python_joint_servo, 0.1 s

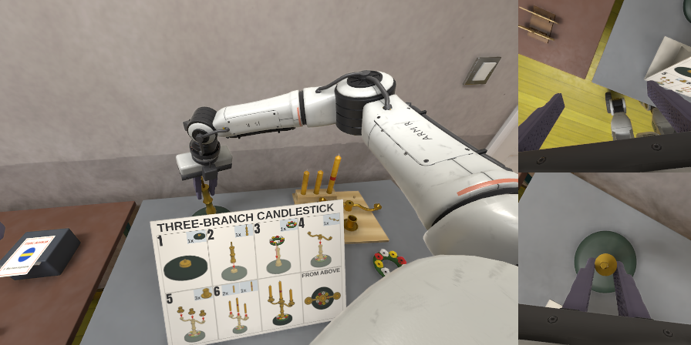R joints 100 35 -111 81 -93 63 -123, 619 -222 157, 31 0 -95, -16 -99 -5, 29. L joints 126 33 -105 86 -61 98 -128, 470 170 384, 0 0 -100, 0 -100 0, 128. Torso joints 372. Base. Head -38 37. Camera 139 -54 596, 63 -49 -60, -61 -79 0
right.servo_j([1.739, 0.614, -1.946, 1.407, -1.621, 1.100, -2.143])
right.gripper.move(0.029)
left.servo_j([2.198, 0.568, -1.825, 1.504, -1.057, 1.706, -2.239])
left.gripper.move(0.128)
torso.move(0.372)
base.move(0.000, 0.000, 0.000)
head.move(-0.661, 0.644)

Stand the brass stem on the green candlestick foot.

right.servo_j([1.736, 0.623, -1.942, 1.414, -1.621, 1.090, -2.144])
right.gripper.move(0.000)
left.servo_j([2.199, 0.569, -1.825, 1.506, -1.057, 1.705, -2.238])
head.move(-0.658, 0.644)
